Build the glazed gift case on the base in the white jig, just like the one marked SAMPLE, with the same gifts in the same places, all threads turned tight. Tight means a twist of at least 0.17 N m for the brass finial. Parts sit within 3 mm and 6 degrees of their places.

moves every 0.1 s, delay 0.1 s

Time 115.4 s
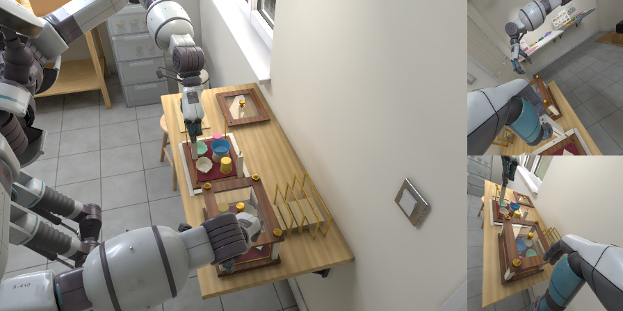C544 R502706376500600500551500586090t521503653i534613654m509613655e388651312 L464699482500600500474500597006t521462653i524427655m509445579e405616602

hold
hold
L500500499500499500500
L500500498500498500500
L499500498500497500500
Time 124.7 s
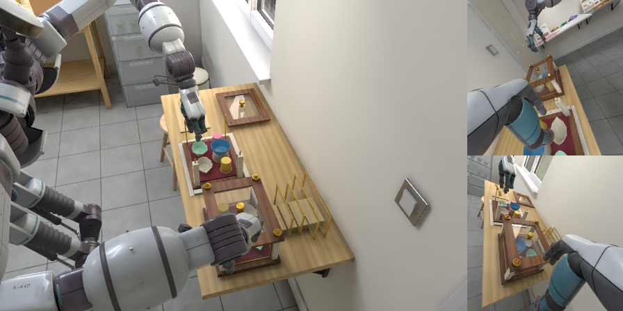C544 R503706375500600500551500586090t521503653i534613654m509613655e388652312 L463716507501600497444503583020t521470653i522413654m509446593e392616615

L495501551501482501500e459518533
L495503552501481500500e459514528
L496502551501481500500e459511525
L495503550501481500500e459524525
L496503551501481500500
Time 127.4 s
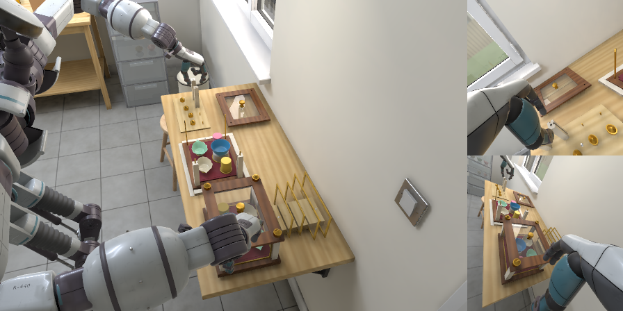C544 R503706375500600500551500586090t521503653i534613654m509613655e388652312 L455726611501600500403501475020t521470653i522413654m509446593e324645647

L500519500
L500519500
L500517500
L499514500
L499508500
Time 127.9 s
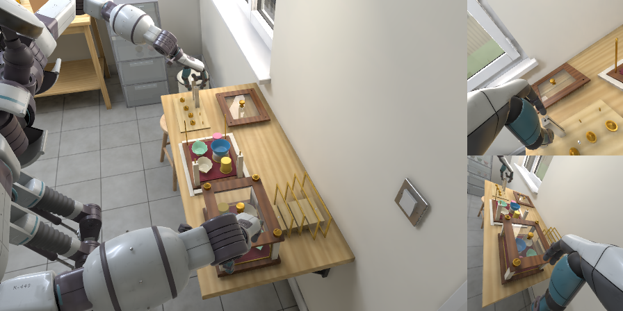C544 R503706376500600500551500586090t521503653i534613654m509613655e388652312 L455735611500600500404500474020t521470653i522413654m509446593e326647646

L500503500
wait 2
Lt500498500i500501500
Lt500495500i500504500
hold
Lt500496500i500504500
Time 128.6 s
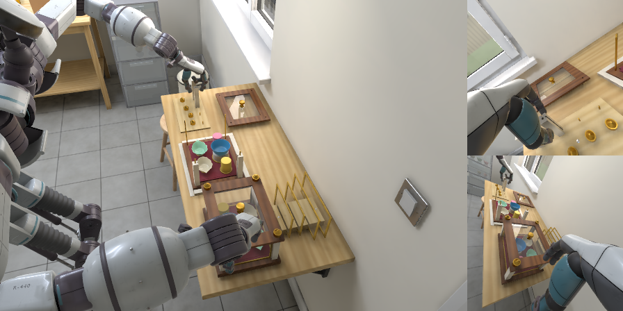C544 R503706375500600500551500586090t521503653i534613654m509613655e388652312 L454737611500600500404500474018t521469653i522414655m509446593e327648646

Lt500496500i500504500
Li500504500
Lt500496500i501504500
Lt500496500i501504500
Lt500496500i501504500
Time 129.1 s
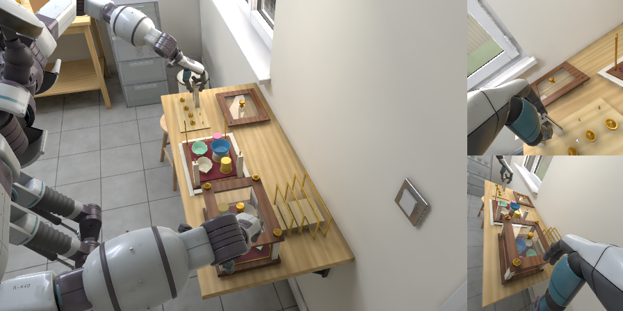C544 R503706375500600500551500586090t521503653i534613654m509613655e388652312 L454737611500600500404500474009t521463653i523421655m509446593e327648646

Lt500496500i500504500
Lt500499499i500502499
Lt500495498i500505498m500500497
L500499500t501493498i501507498m500501496
L500490500
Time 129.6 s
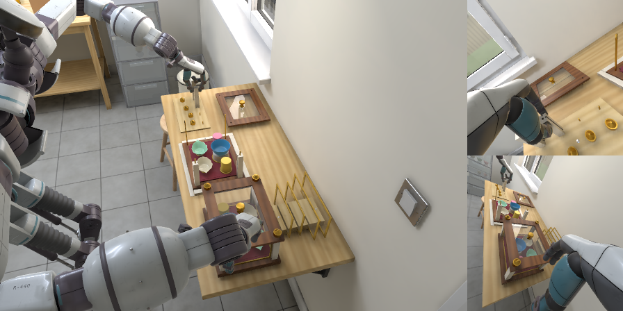C544 R503706375500600500551500586090t521503653i534613654m509613655e388652312 L454737611500600500404500474006t521460653i524423654m509446593e327648646

L501480499m500500496e497493500
L504475494501504500500t501493498i501507498m500500496e499491500
L508473487501510500500m500500496e505492499
L514474476500517500500m500500496e511491499
L520474467499523500500e520486498
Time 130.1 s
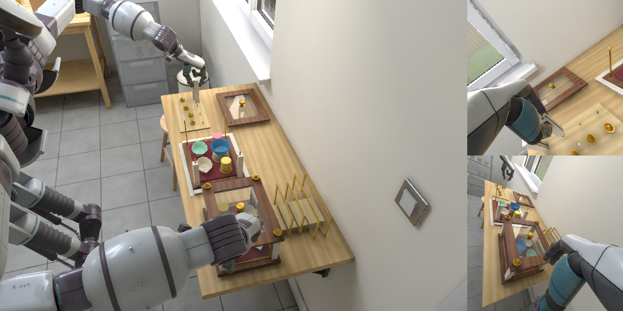C544 R502706375500600500551500586090t521503653i534613654m509613655e388651312 L456727608500600501402501480004t521460653i524424655m509446586e326645646

L523475463499526500500m500500496
L523476462500528500500
L522478463500529500500m500499497
L522479465499529500500
L522480465499529500500e536491492
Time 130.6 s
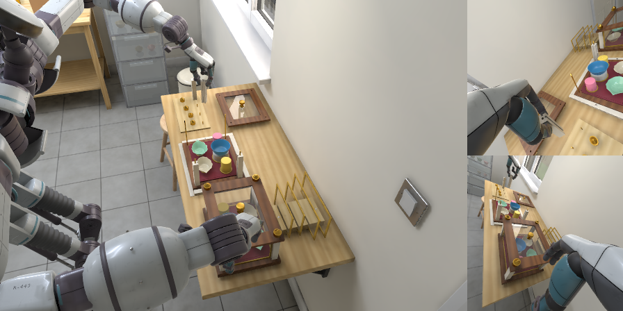C544 R503706375500600500551500586090t521503653i534613654m509613655e388651312 L467714589501600501404500528004t521460653i524424654m509446581e340638644

L522481465499529500500m500499498e539492490
L522481464499529500500e542494487
L522483463499529501500
L523482461499529501500
L524483459499528500500
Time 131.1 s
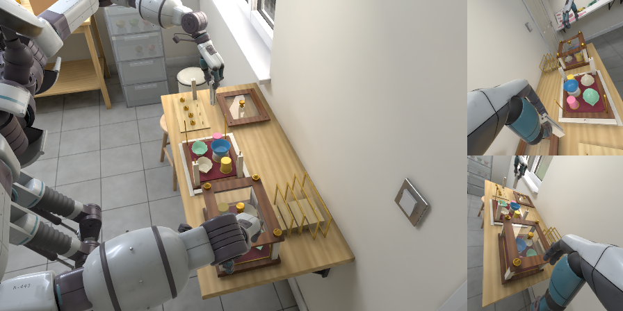C544 R502706375500600500551500586090t521503653i534613654m509613655e388652312 L478704570501600501433500574005t521460653i524424654m509444578e361635638

L525485459500526500500e552501474
L523488461500523501500e549498472
L517497471500516501500e536502478
L510506483500509500500e521506487
L503507494500504500500e508504495
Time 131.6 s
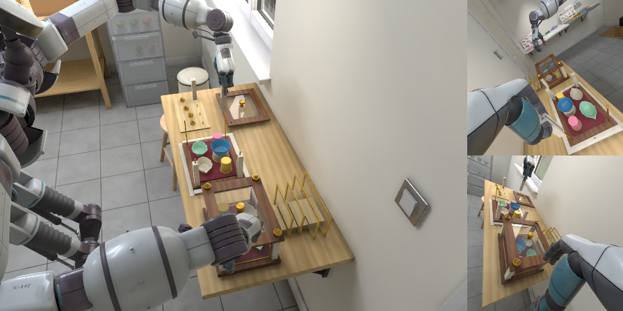C544 R503707375500600500551500586090t521503653i534613654m509613655e388651312 L490697549500600500471500596005t521460653i524424654m509444578e386636625

hold
hold
hold
hold
hold
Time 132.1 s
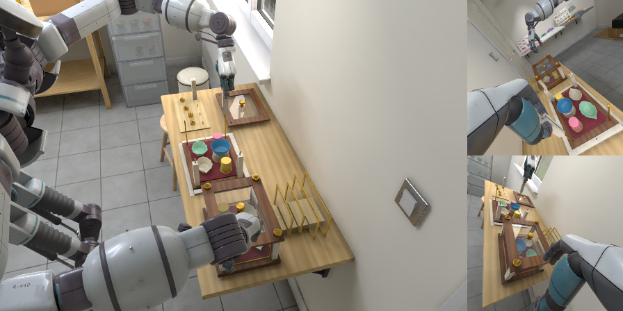C544 R502706376500600500551500586090t521503653i534613654m509613655e388652312 L490699548500600500474500597005t521460653i524424654m509444578e388637624

hold
hold
L500500499500498500500
L500500498500496500500
hold
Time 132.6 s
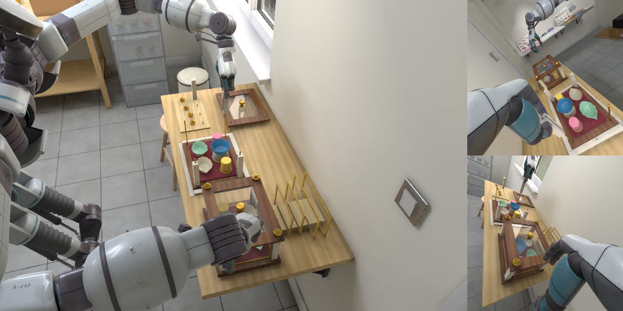C544 R503706376500600500551500586090t521503653i534613654m509613655e388652312 L491699548500600500473500596005t521460653i524424654m509444578e388637624

hold
hold
hold
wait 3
L500502500
L500504501
